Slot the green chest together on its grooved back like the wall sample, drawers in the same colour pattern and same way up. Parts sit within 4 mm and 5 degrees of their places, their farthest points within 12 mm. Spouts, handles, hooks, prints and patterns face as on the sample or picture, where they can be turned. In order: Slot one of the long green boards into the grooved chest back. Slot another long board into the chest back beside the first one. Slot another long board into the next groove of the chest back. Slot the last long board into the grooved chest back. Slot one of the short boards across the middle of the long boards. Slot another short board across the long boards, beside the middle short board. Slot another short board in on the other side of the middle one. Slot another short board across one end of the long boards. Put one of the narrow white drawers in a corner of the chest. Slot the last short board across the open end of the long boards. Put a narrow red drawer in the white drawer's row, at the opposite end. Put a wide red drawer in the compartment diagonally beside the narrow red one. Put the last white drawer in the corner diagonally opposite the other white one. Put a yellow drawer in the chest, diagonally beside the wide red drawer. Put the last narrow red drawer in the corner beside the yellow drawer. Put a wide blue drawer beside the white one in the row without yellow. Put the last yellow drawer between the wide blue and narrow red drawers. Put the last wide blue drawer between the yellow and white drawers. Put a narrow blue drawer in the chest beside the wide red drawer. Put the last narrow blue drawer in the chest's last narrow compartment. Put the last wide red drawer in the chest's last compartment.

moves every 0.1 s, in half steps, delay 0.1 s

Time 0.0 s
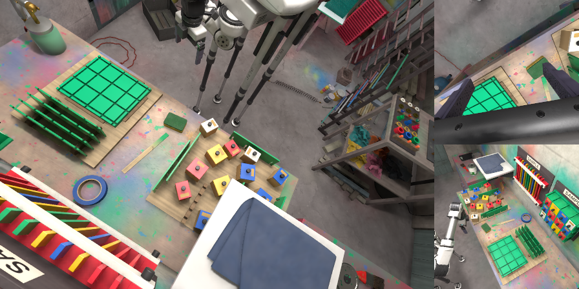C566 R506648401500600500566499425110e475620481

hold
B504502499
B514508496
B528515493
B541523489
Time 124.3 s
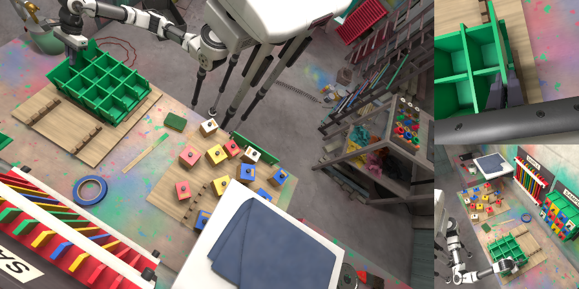C566 R388691400474586456414500550006e464685475

R502528504
hold
hold
R502518501
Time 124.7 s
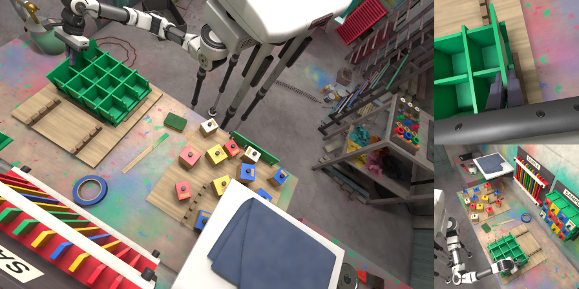C566 R388691400472584453414499551005e466687476

R501512498496500500515
R501508498
R501506498
hold
hold
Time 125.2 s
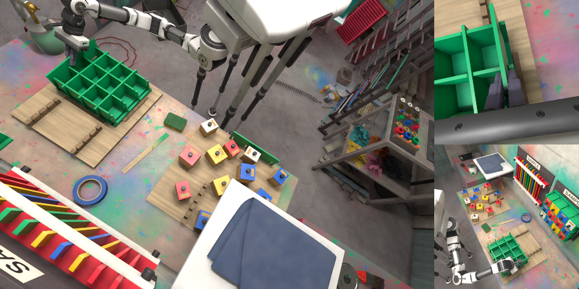C566 R388691400472584453414500551015e466688476

hold
hold
hold
R501490503501500498500
R503480506505500496500
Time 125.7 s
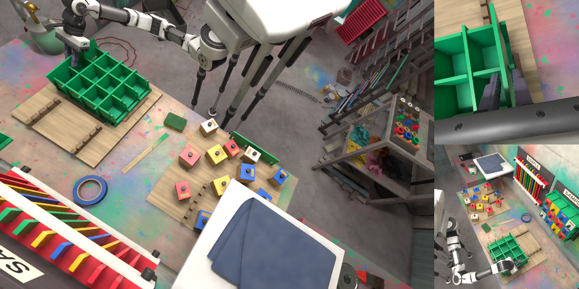C566 R388692400472583452414500551020e466689476

R506462510511500493500
R507450511515500490500
R510446515518500490500
R512456519518500490480
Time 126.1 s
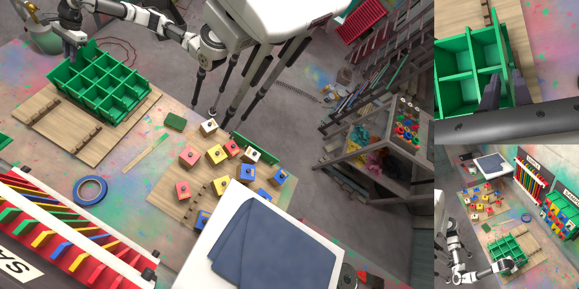C566 R389685402475587457414501551020e463681476

R519472534521500487500e494438503
R529486549528500484500e509426519
R537496563532500482500
R540502565532500482500e526410527
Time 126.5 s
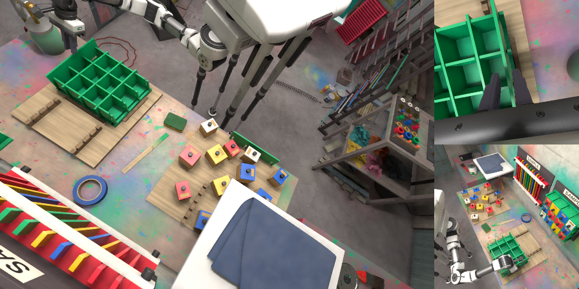C566 R393679408483594471414500551015e462668477

R538504566530500481500e528408523
R535502562529500482500e530414520
R528502547523500485500e516442505
R517504531515500490500e512460503
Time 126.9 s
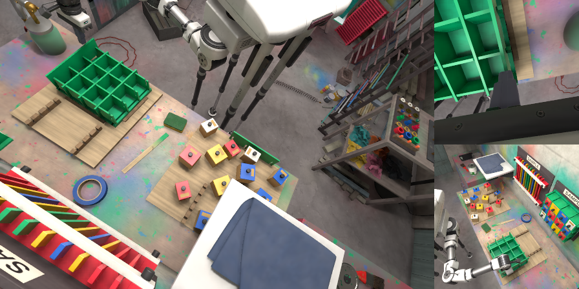C566 R400679421496600492414500550000e467651481

R509514517508500495500e510478503
R503522506e509488505
R501528503e507490504
R500526500e505492503
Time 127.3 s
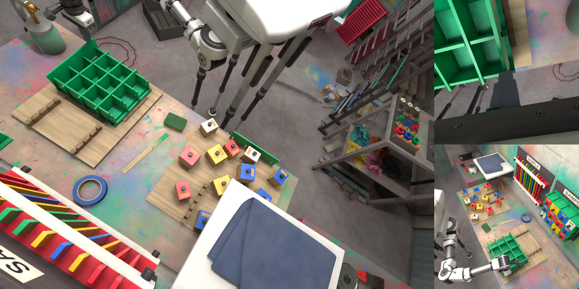C566 R403682425500600499414501551000e470646482

R500520500
hold
hold
R498522499
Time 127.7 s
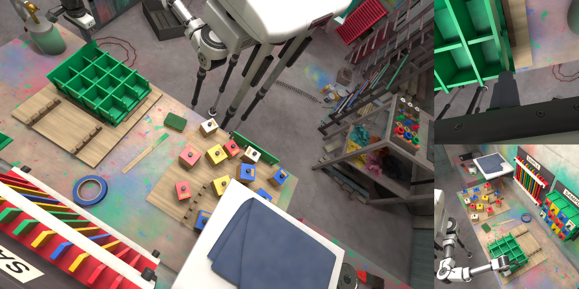C566 R403683426500600499414500551000e471644483

R498526499
R498528499
R498524499
hold
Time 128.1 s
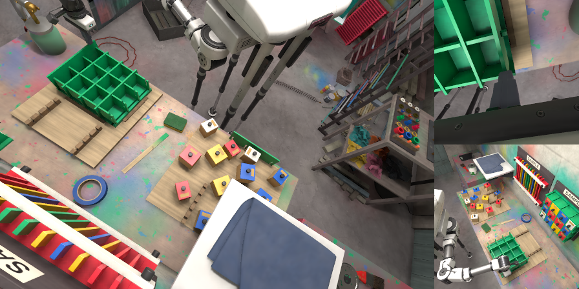C566 R403685426500600499414500551000e471644483

hold
hold
hold
hold
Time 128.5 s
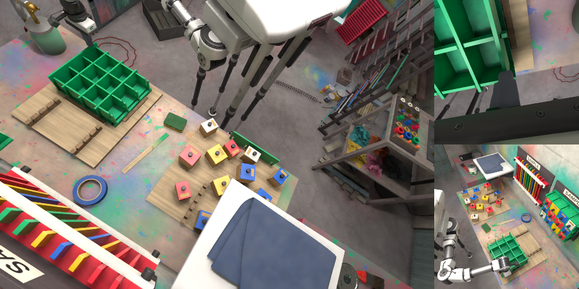C566 R403687425500600499414501550000e471646483

hold
R495498492500500500522
R490494482
R477496461
R466498443502500501500
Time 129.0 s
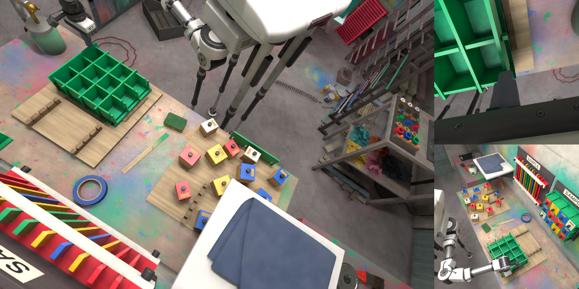C566 R402687424500600499414501551000e470645482

R458498429
R456498425501500503500
R463502437
R474510454
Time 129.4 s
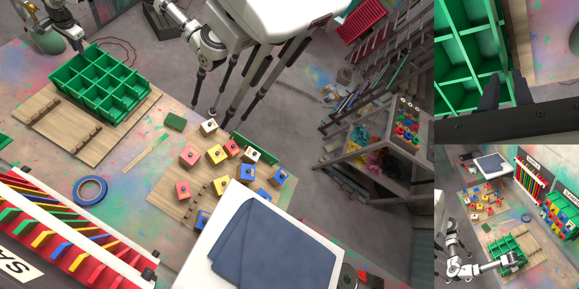C566 R394686411500600500414500551022e461644471

R485526477
R495540492
R500550500
R500550500
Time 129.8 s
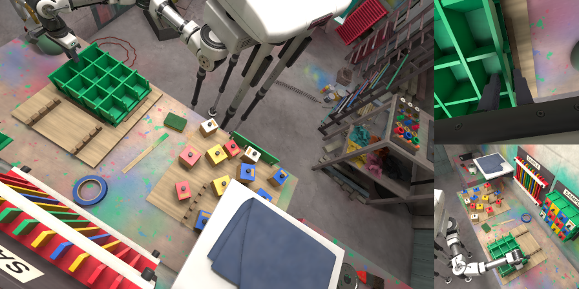C566 R391691405499600499414500551022e457646466

R500540500
R500526500500500500478
R500516500
R500510500
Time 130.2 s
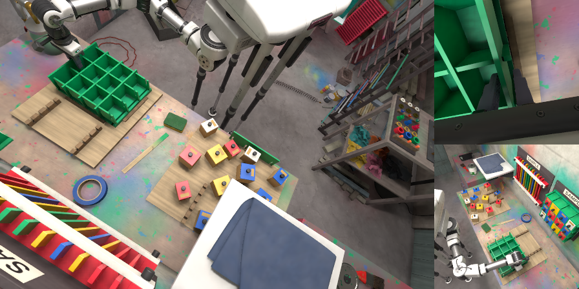C566 R391699405499600499414500551022e457650468

hold
hold
hold
hold
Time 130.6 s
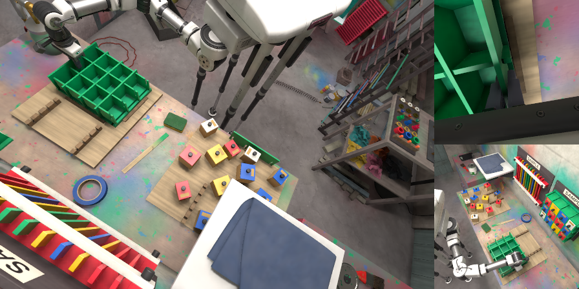C566 R391700405499600499414500551006e457651468

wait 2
R502498501499500497500
R503498499498500496500
R503498499498498496500
hold
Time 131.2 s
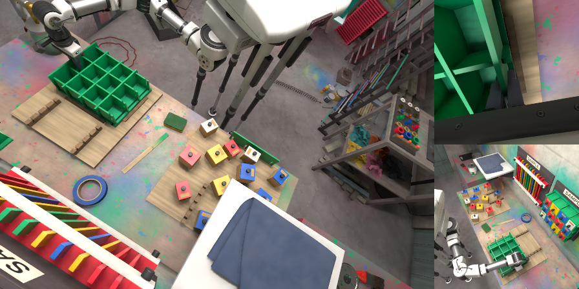C566 R391700405500600499414501551005e457651467

R502504501
R502512501
R502518501
R500524500500500500500
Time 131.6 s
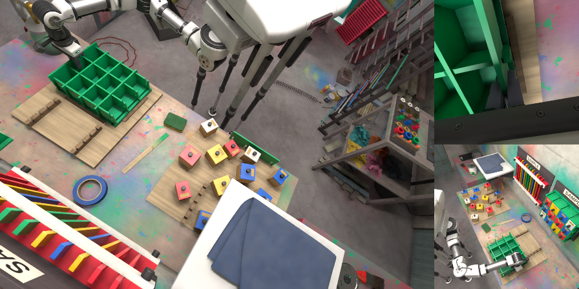C566 R391700405501600498414502550005e457651467

R500524500
hold
hold
hold
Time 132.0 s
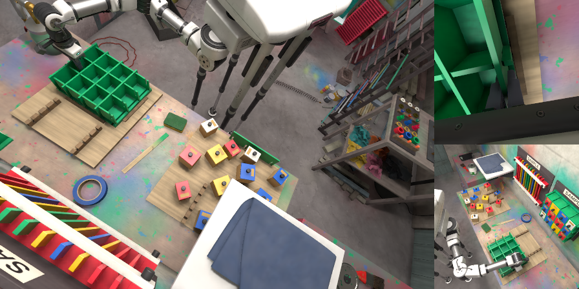C566 R391702405500600498414501550006e457652468

hold
R500516500
R500522500
R500526500
R500528500
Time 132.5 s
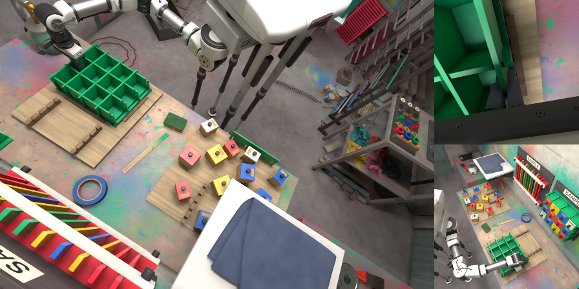C566 R391703405501600499414501550005e457652468

R502524501
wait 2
R502524501
R502528501
R502530501
hold
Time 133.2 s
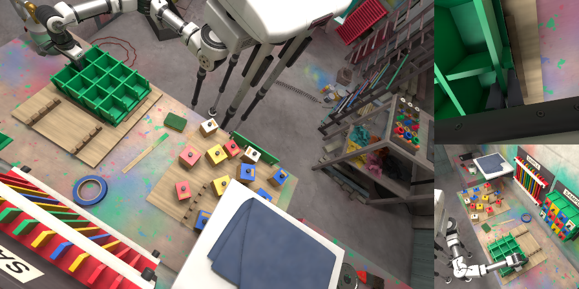C566 R391704405500600498414501550005e456653468

hold
R502520501
R502512501501500498515
R502510501
R502508501
R500502500
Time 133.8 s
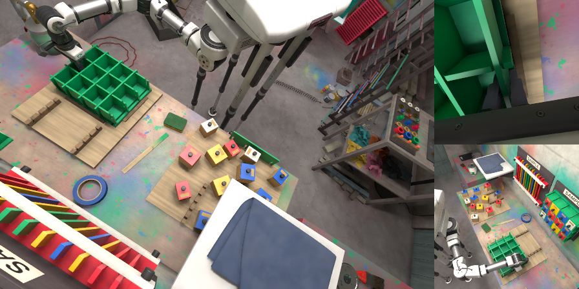C566 R391705405501600499414501550019e457653468

hold
hold
hold
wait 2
R500488500
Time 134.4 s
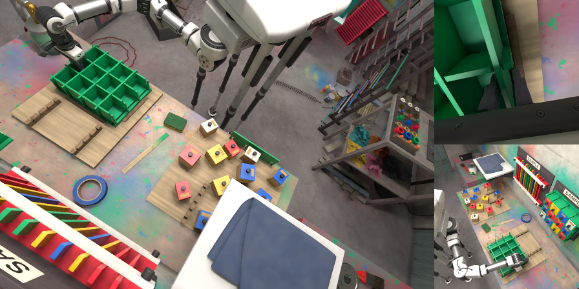C566 R391704405501600499414501550020e456653468

R500474500
R500448500
R501430498
R506428497
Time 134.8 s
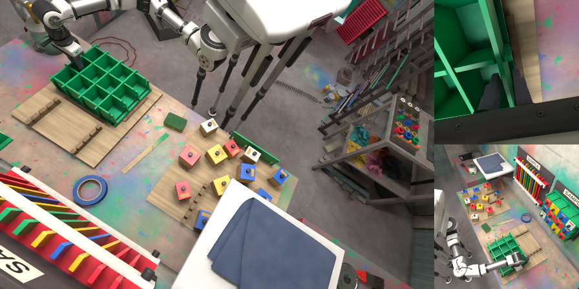C566 R391698405501600499414501550020e457650467

R516442493
R542462483
R572476468498500499516
R594488458
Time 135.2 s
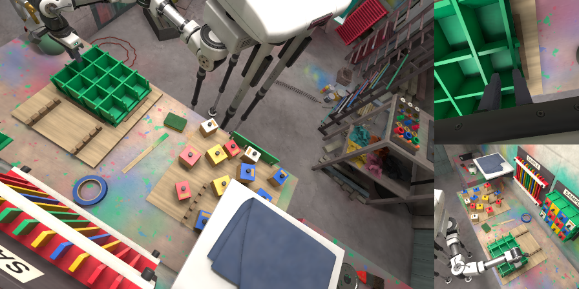C566 R397687403501600499414501550020e458644467

R605496452
R608500450500500500500e513498517
R610502451
R610502451
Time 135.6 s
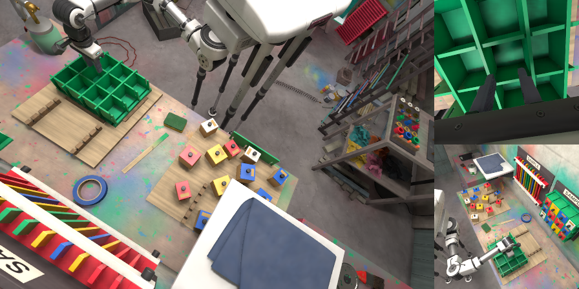C566 R417686394500600499414501550036e462642472

R611502449
R611502449
R611502449501502498500
R611500449
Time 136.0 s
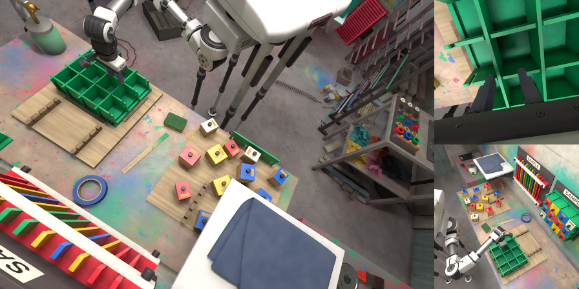C566 R439686384500600499414501550036e463640472

R611500449
R611500449498500499500
R611502449
R610502446
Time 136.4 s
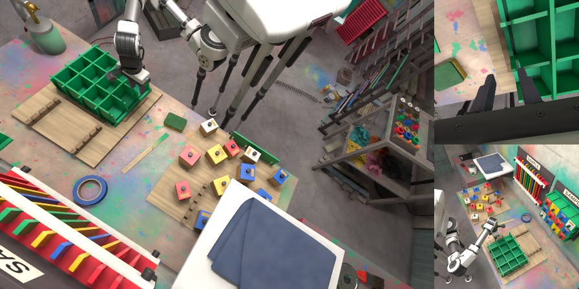C566 R462686375500600499414501551036e461635467

R612502448e467486430
R612500448e459498416
R611500449e454510401
R611500449e459502388
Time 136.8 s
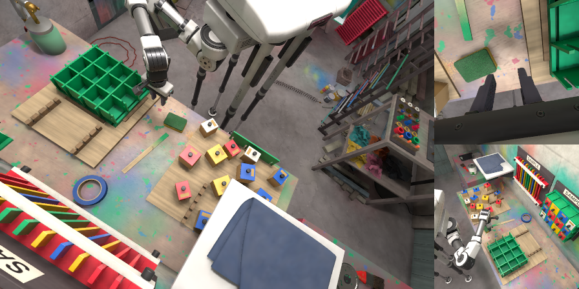C566 R484686365500600499414501551036e455631454

R611502449e465502375
R611502449e475498365
R611500449e486500355
R611500449e499502348
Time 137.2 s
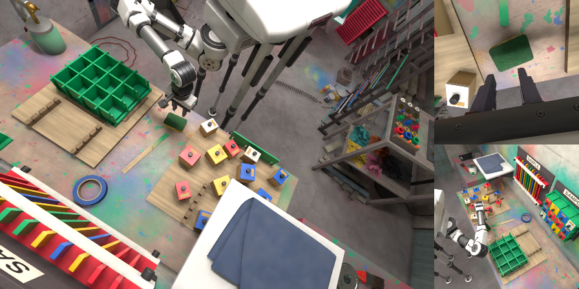C566 R506687356501600500414501551036e448631429

R611500449498502499500e508514340
R611502449e525506343
R610502451e540510345
R612500452e555496359
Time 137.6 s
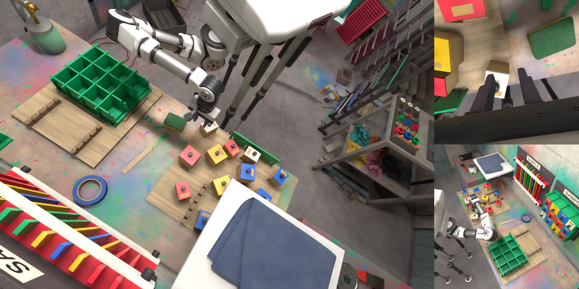C566 R528687346501600499415501552036e450632398

R612500452e564506364
R611500449e573508371
R610502451e582504384
R610502451e590488402
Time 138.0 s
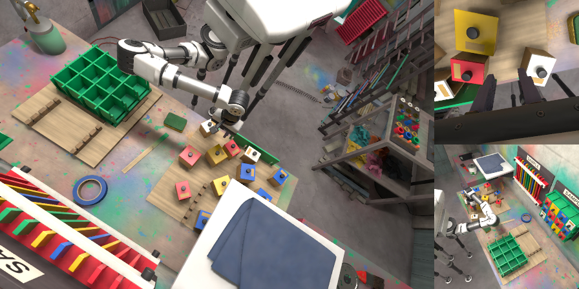C566 R550687337501600500415501552036e462633370

R612500452e595504405
R610500451e599524407
R609502453e600520420
R601502455e595504440
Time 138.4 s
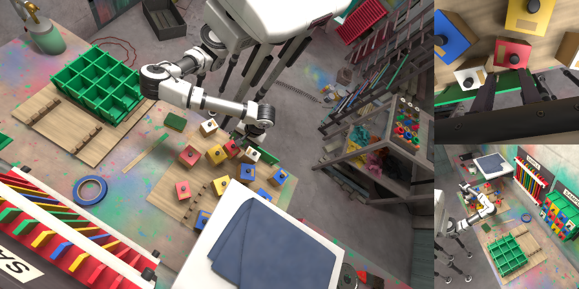C566 R572687327501600500414500552036e481634350

R588500461498502499500e586498456
R564500470
R540500479
R519500491
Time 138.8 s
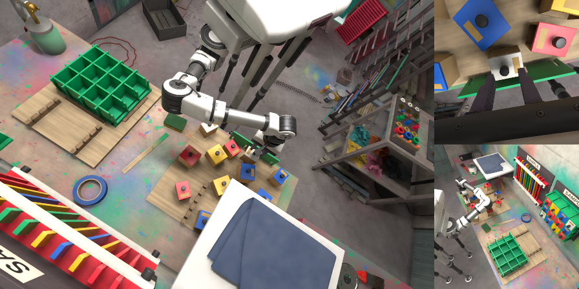C566 R588687320500600500415500553036e498634340

hold
hold
hold
hold
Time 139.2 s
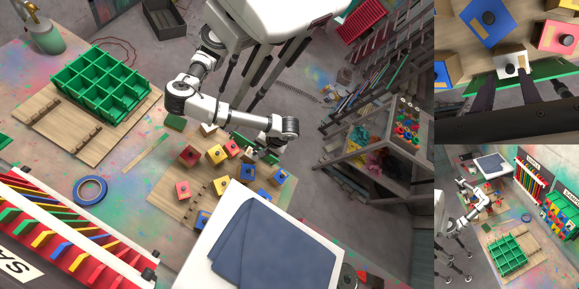C566 R590687320501600499415501553036e501634339

R496508502502500501500
R494518506
R494534506
R497542505
R499538502
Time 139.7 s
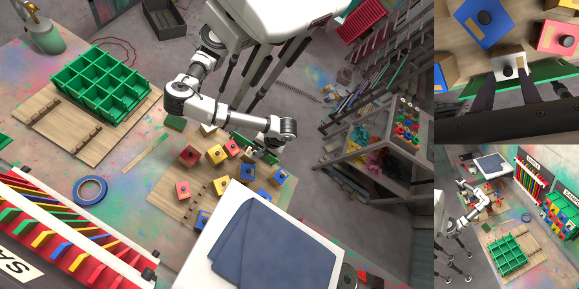C566 R589691320500600500415500553036e500635339

R499526502500500500464
R500514500
R500508500
hold
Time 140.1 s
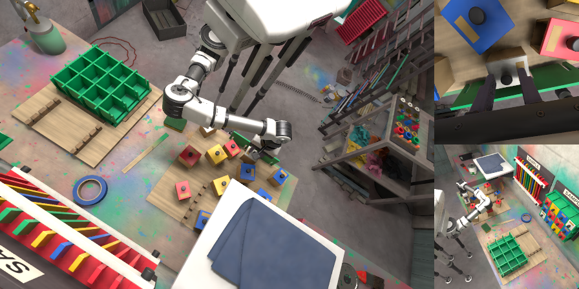C566 R589696321500600500415500553033e499638338

hold
hold
R500488500
R500472500
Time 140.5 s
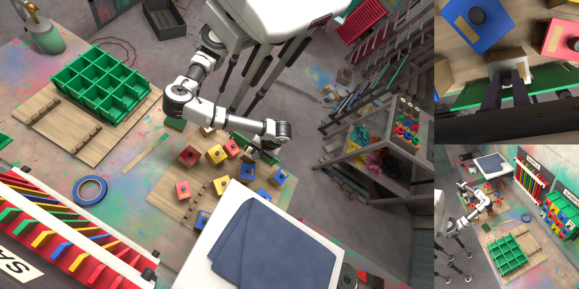C566 R589697321500600500415500553017e499638338

R500442500
R496418502
R484400507500496500500
R465398512500492500500e476466525
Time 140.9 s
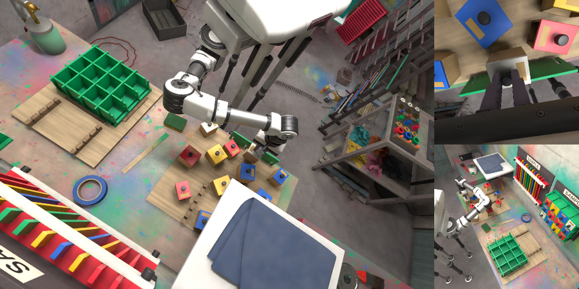C566 R588684321500600500415500553017e500633340

R437416521502484501500
R411440529502480501500
R393470537502476501500
R386488540500474500500
